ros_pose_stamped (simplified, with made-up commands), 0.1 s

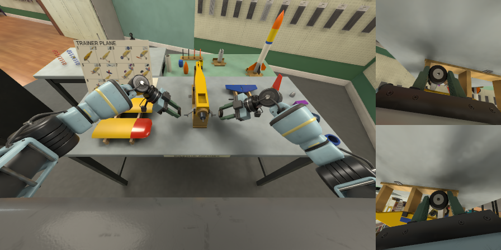R 603 -174 60, 25 69 -68, -94 0 -34, 44. L 604 53 71, -1 -70 -71, 100 -1 -1, 44. Base. Head 0 53. Camera 179 0 524, 60 0 -80, 0 -100 0
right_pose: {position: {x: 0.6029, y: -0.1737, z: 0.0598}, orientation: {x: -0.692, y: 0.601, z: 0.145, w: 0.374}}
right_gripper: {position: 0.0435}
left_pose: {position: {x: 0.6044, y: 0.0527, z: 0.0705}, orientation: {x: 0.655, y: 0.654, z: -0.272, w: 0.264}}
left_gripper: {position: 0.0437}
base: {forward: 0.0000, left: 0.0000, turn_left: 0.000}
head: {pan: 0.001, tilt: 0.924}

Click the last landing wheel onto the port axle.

right_pose: {position: {x: 0.6032, y: -0.1684, z: 0.0472}, orientation: {x: -0.693, y: 0.601, z: 0.142, w: 0.371}}
right_gripper: {position: 0.0336}
left_pose: {position: {x: 0.6049, y: 0.0514, z: 0.0533}, orientation: {x: 0.656, y: 0.655, z: -0.269, w: 0.262}}
left_gripper: {position: 0.0342}
